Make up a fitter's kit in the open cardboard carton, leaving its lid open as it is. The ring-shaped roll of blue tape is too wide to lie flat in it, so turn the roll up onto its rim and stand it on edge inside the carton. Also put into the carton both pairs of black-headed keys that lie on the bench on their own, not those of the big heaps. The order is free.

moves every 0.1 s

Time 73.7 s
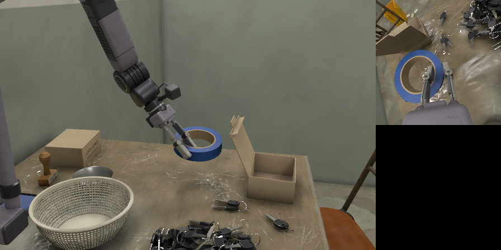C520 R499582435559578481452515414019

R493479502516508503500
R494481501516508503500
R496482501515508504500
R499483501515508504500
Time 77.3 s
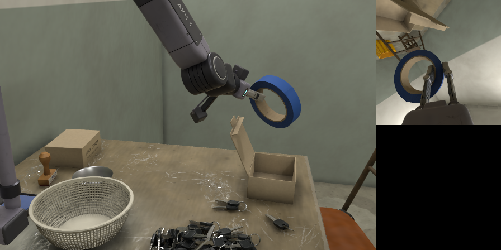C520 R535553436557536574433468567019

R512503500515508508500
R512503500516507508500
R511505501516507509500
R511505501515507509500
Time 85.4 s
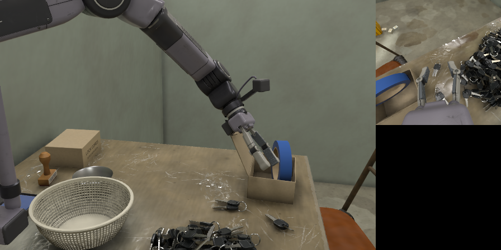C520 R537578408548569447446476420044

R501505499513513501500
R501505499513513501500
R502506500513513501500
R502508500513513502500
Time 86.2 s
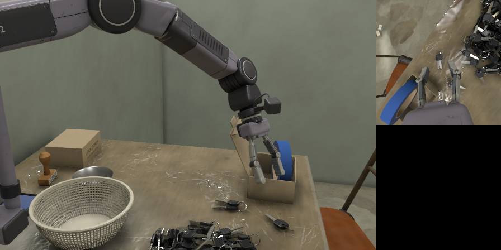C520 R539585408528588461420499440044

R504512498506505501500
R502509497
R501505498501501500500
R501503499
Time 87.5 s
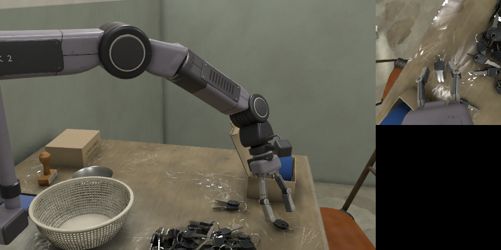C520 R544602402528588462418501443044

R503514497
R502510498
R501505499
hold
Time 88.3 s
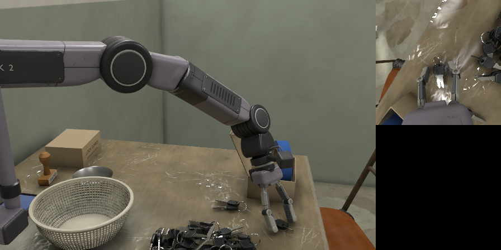C520 R544606400528588462418501442039

R500502500501500500460
R501503500501500499465
hold
hold
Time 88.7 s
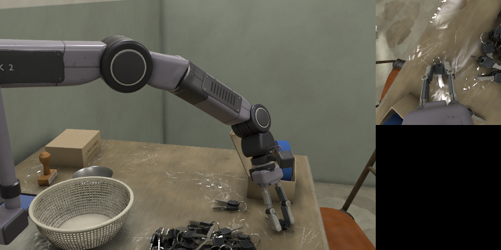C520 R544606400528588462418501443025

hold
R500497501500498499500
R501485503500497498500
R500475506499493497500
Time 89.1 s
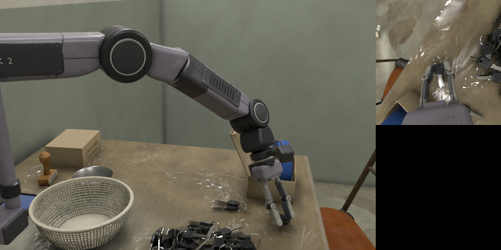C520 R545602401531587463420503440024

R497474510499488495500
R495477512500484494500
R494478513501482494500
R494480513501482494500
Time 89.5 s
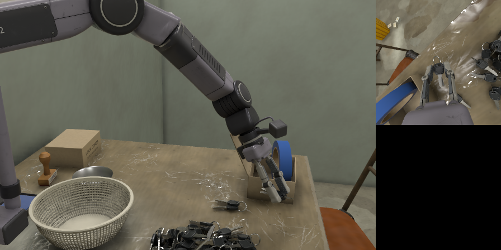C520 R543592406547584473438510422024

R494481513502481495500
R495483513502481496500
R496484512503482497500
R496485512503482497500
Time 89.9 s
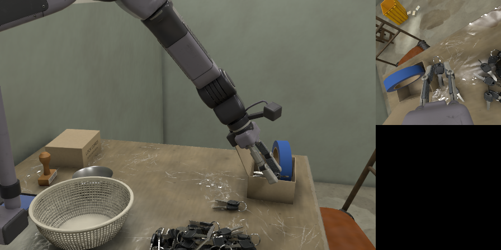C520 R541584412557582491462516409024

R497485512503481497500
R497486512504481498500
R498488512504481499500
R499489512503481499500
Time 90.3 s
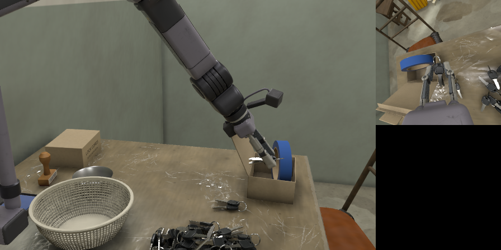C520 R540579417559580512491521403024

R499489511503481500500
R499490511503482500500
R500492511502482500500
R501493511501483501500
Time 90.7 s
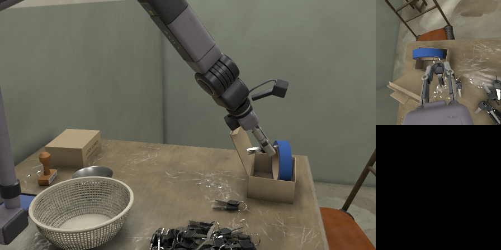C520 R539575422553579530517525405024

R501494511501483502500
R500495510500483502500
R501496510499482502500
R502498511499482502500
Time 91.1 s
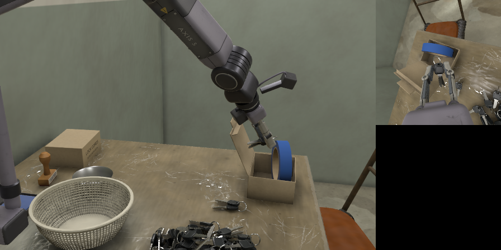C520 R540573427541581543541526412024

R503500511499483502500
R503501511498483502500
R504504512498484503500
R504505511498485503500
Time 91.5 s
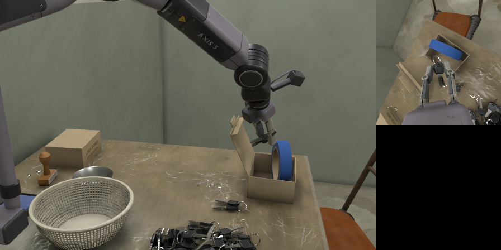C520 R541574432526583549560526424024

R504506510498486503500
R503509508498489502500
R502513505498492502500
R501512503499495501500
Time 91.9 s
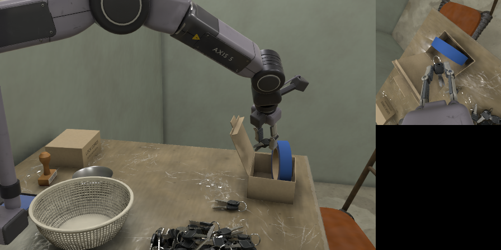C520 R542579435515586549570526434024

R500508501
R500504500
hold
hold
hold
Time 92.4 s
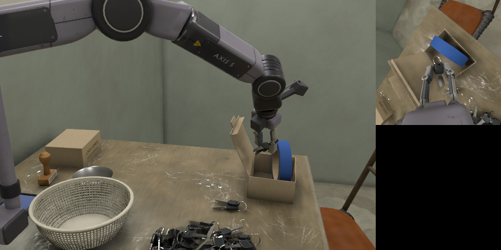C520 R542580435515585550571526434024

R501513500499500501500
R502526500499501501500
R502532499499501501500
R501530499
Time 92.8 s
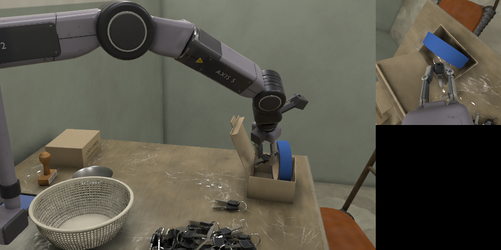C520 R543589435514586549570526433024

R501527499
R501522500
R500517500
R500513500
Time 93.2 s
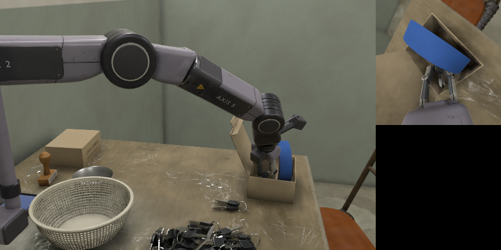C520 R543599434514586548570526433024

R500507500
hold
hold
R500500500500500500510
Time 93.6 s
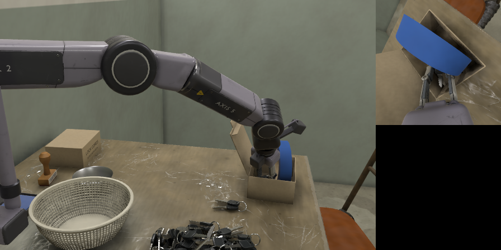C520 R543601434514586548570526433024

R500500500500500500506
hold
hold
R500492500
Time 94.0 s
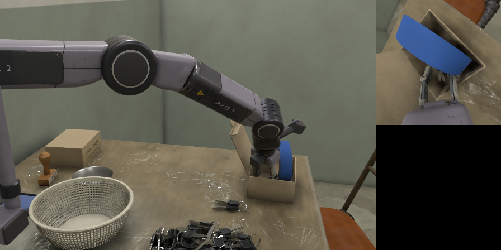C520 R543601434514586548570526433030

R500478501
R500467498500503500500
R499462493500507500500
R497466487500512500500
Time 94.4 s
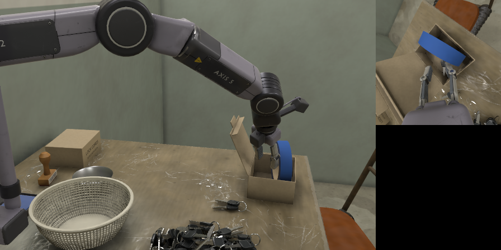C520 R543586433518586547565526428030

R494476481500516501500
R491484478500518500500
R488487477499519499500
R484489479498519498500
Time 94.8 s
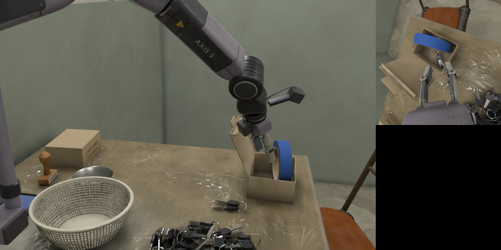C520 R538579423531586540543525413030

R480492482496518496500
R475496485495517495500
R470499489494516494500
R465504493492516493500
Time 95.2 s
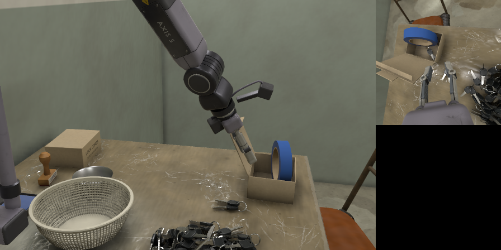C520 R527578418546586523521515403030

R461510498491515492500
R461516502491514492500
R467519505492514491500
R476518505494514491500
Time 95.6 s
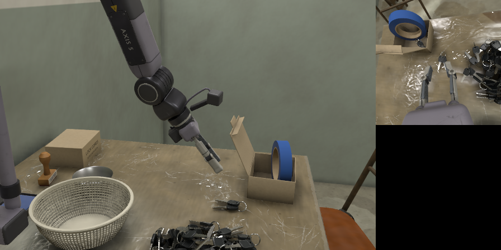C520 R511584419560580501500501400030

R486515503497514492500
R495513502499512494500
R502513501500509495500
R505511499500506497500
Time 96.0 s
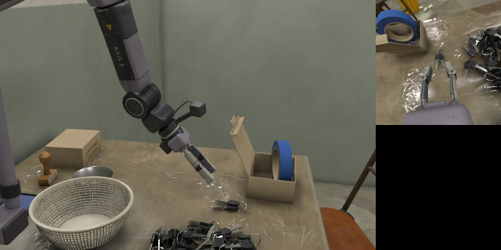C520 R510590419566574489484500401030

R505507499
hold
R501501500
hold
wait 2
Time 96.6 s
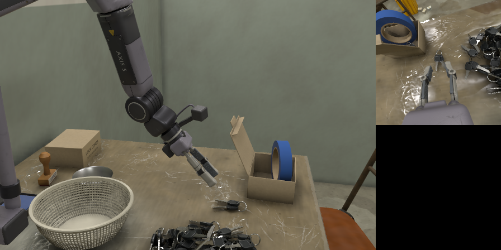C520 R511591419566574488483500401030

R510510499500501500517
R520520499
R522525498500502499500
R519524498
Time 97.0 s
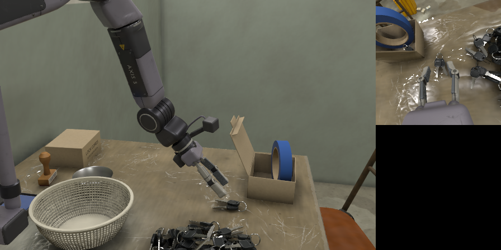C520 R517598418566574487481500402043

R514521498
R510517498501500500500
R507512499
R504509499
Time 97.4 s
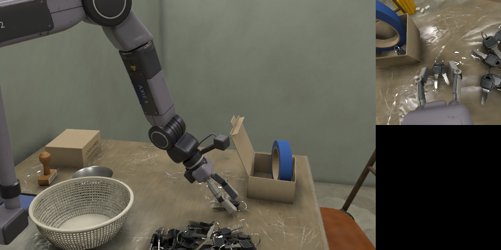C520 R522606418566574487480501402047

R502505500
hold
hold
R501503499500500500460
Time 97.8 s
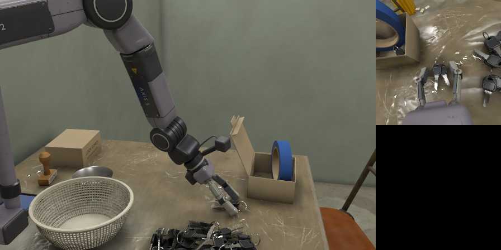C520 R523607418566574487480500402048

R501503499500500500460
R501503500501499500460
R501503501501499500460
R500504501501500501463
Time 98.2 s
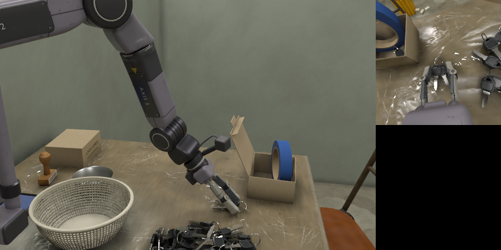C520 R523606417566573486480499402029

hold
hold
R500504501501499500500
R500502501
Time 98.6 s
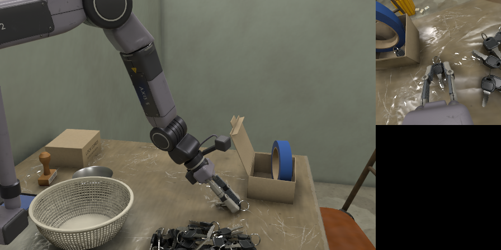C520 R523606417566573486480500402023

R502491501501498501500
R504476500502497502500
R509462498505493504500
R513456497507489507500
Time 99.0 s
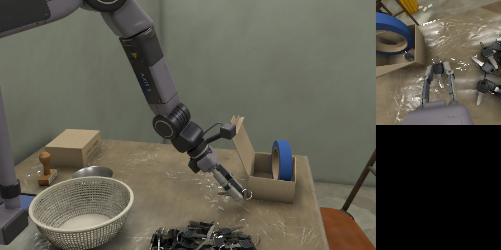C520 R525597417565576493486503401023

R516454499507486507500
R518455502507484505500
R518461506507484504500
R518469510507484503500
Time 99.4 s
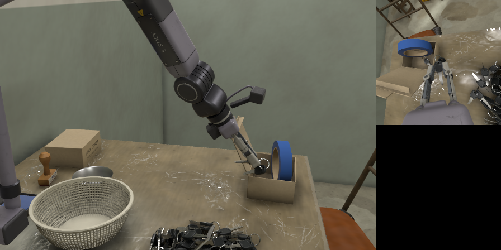C520 R532578418557581516507514401019

R516479514506483503500
R515486516505483504500
R513494517504483504500
R511499517503483504500
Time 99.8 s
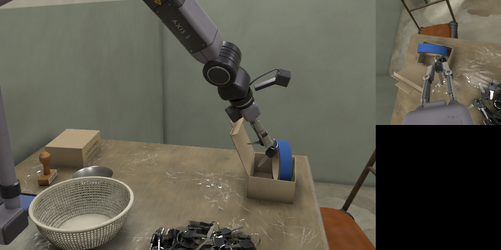C520 R539572424546582535531522408019

R508502516503483504500
R507504514502483503500
R506505514502483503500
R505506513502483503500
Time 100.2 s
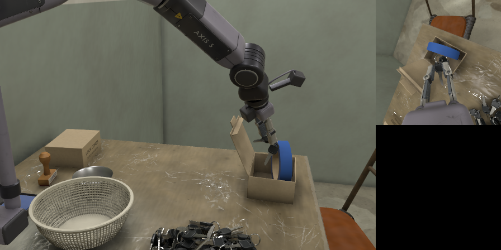C520 R542573431530582548552528419019

R504507510501484502500
R503507507500487501500
R501510505500490501500
R500512503500493501500
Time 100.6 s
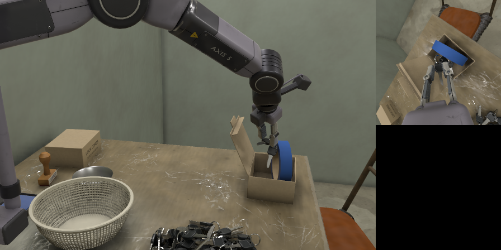C520 R543577435518583554567530432019

R500510501500496500500
R501506500
hold
R500501500
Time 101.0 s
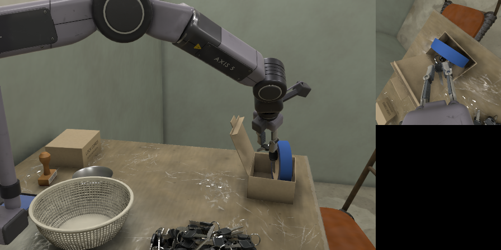C520 R543580435516583554569530434019

hold
hold
hold
hold
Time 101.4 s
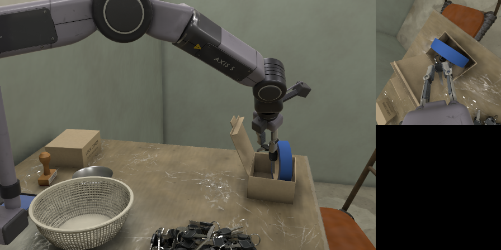C520 R543580435516583554569530434019

R498509494500499501500
R496517490501498501500
R497522493501498501500
R500523500
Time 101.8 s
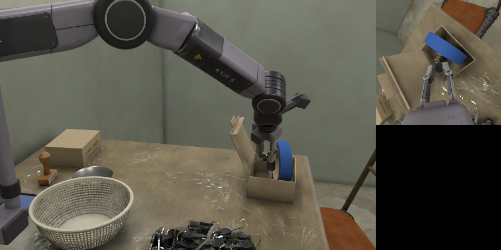C520 R542586432514582555570531436019

R501523506
R502522509
R502520507
R501518504
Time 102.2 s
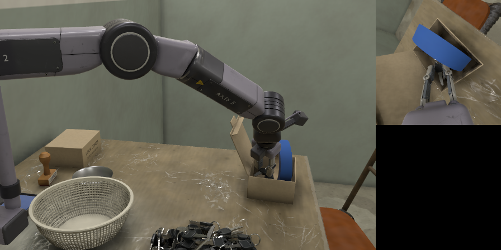C520 R543596435513582555570531436019

R501515501
R500511500
R500507500
hold
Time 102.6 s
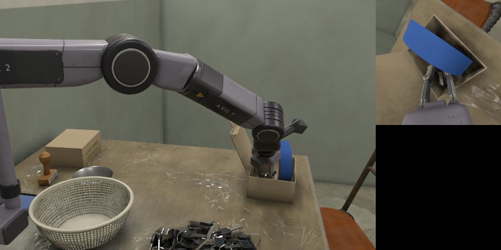C520 R543599435514582555570531436019

hold
hold
R498504499499500501510
R498504499499500501506
